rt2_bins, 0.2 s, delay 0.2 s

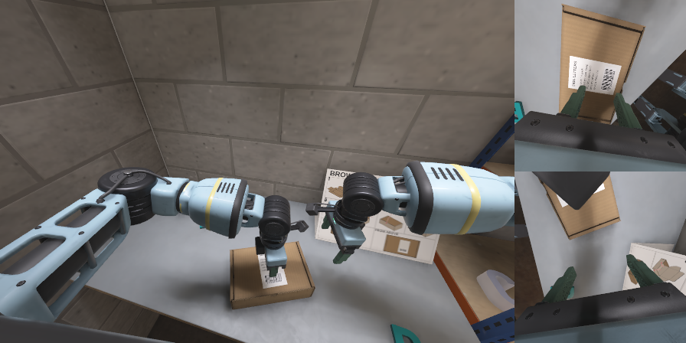R 405 -171 205, 10 2 -99, 98 14 10, 92. L 357 -1 145, 1 0 -100, -97 -23 -1, 52. Base. Camera 96 10 659, 81 9 -58, 11 -99 0

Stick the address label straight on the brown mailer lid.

0 128 128 128 128 128 128 42 122 130 139 128 128 128 117 128 128 128
